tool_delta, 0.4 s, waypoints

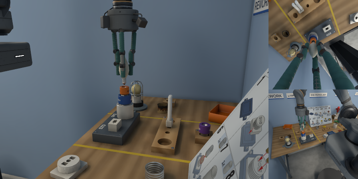R -37 132 713, -1 100 0, -9 0 -100, 33. Camera 326, 0 26 96, 100 2 0

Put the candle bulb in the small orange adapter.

R500499509500500500498
